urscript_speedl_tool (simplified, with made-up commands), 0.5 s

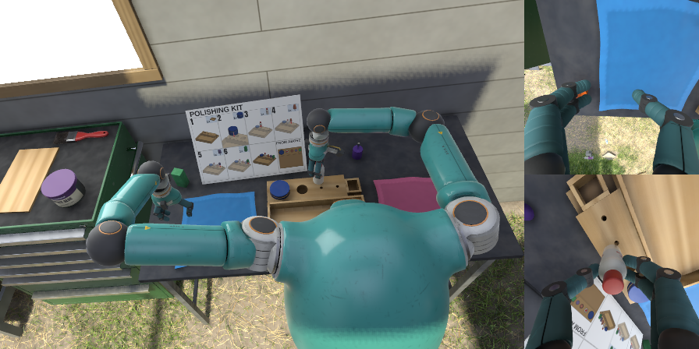R 78 1004 739, 1 100 0, -40 0 -92, 29, tips 0 -24 145, 12 23 147, -12 23 146. L -406 1004 589, 0 100 0, 100 0 2, 59, tips 0 39 145, 12 -37 146, -12 -37 146. Base. Camera 1141, -10 81 58, 99 12 0

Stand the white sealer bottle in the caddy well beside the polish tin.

right: speedl(in_tool([-0.086, 0.067, 0.026, 0.00, 0.00, -0.30]), a=5)
right: rq_move(226)
right: set_thumb([0.000, 0.000, 0.000])
right: set_index([0.000, 0.000, 0.000])
right: set_middle([0.000, 0.000, 0.000])
left: speedl(in_tool([-0.078, -0.132, 0.033, 0.00, 0.00, 0.00]), a=5)
left: rq_move(135)
left: set_thumb([0.000, 0.000, 0.000])
left: set_index([0.000, 0.000, 0.000])
left: set_middle([0.000, 0.000, 0.000])
set_base([0.000, 0.000, 0.000])
